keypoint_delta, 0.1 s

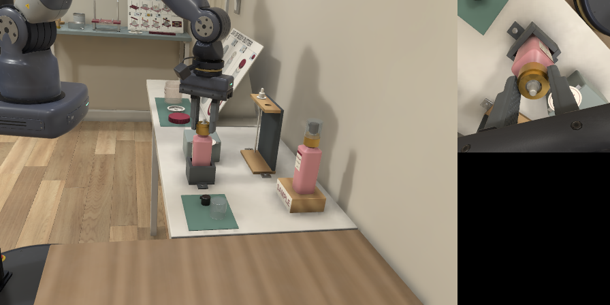R -28 327 921, 0 100 0, -94 0 33, 32. Base. Camera 464, 3 39 92, 100 -9 0

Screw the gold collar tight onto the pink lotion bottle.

R500502500469501511530501489 B500500500
